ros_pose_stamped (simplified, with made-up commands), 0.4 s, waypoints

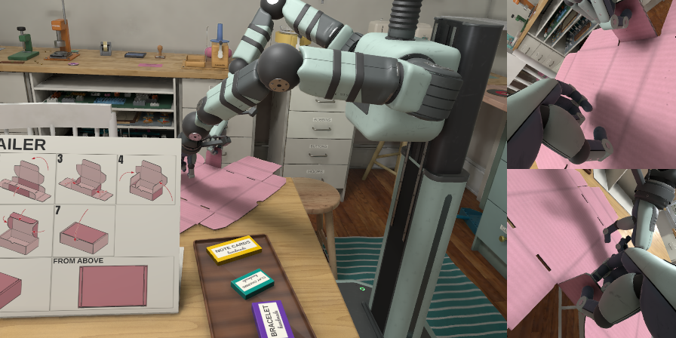R 476 -182 783, 0 1 -100, 54 84 0, 0, tips 15 33 90, 16 45 90, 5 38 54, -8 35 48. L 560 -79 762, -1 0 -100, -43 90 0, 15, tips 14 -20 90, 14 -59 91, 5 -36 62, -8 -34 56. Base. Camera 514 985 1271, -12 -90 -41, -99 10 6
right_pose: {position: {x: 0.4762, y: -0.1820, z: 0.7829}, orientation: {x: -0.281, y: -0.960, z: -0.003, w: 0.002}}
right_gripper: {position: 0.0000}
right_thumb: {thumb_x: 0.0147, thumb_y: 0.0333, thumb_z: 0.0899}
right_index: {index_x: 0.0159, index_y: 0.0453, index_z: 0.0904}
right_middle: {middle_x: 0.0055, middle_y: 0.0384, middle_z: 0.0540}
right_ring: {ring_x: -0.0081, ring_y: 0.0349, ring_z: 0.0476}
left_pose: {position: {x: 0.5602, y: -0.0790, z: 0.7624}, orientation: {x: 0.220, y: -0.975, z: 0.000, w: 0.004}}
left_gripper: {position: 0.0145}
left_thumb: {thumb_x: 0.0137, thumb_y: -0.0204, thumb_z: 0.0905}
left_index: {index_x: 0.0142, index_y: -0.0586, index_z: 0.0912}
left_middle: {middle_x: 0.0054, middle_y: -0.0364, middle_z: 0.0625}
left_ring: {ring_x: -0.0085, ring_y: -0.0339, ring_z: 0.0556}
base: {forward: 0.0000, left: 0.0000, turn_left: 0.000}

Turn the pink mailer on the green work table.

right_pose: {position: {x: 0.4893, y: -0.1990, z: 0.7825}, orientation: {x: -0.156, y: -0.988, z: -0.003, w: 0.004}}
right_thumb: {thumb_x: 0.0159, thumb_y: 0.0440, thumb_z: 0.0836}
right_index: {index_x: 0.0178, index_y: 0.0370, index_z: 0.0852}
right_middle: {middle_x: 0.0055, middle_y: 0.0377, middle_z: 0.0527}
right_ring: {ring_x: -0.0081, ring_y: 0.0347, ring_z: 0.0477}
left_pose: {position: {x: 0.5433, y: -0.0770, z: 0.7626}, orientation: {x: 0.249, y: -0.969, z: -0.001, w: 0.005}}
left_gripper: {position: 0.0146}
left_thumb: {thumb_x: 0.0137, thumb_y: -0.0201, thumb_z: 0.0906}
left_index: {index_x: 0.0142, index_y: -0.0587, index_z: 0.0912}
left_middle: {middle_x: 0.0054, middle_y: -0.0364, middle_z: 0.0626}
left_ring: {ring_x: -0.0085, ring_y: -0.0333, ring_z: 0.0553}
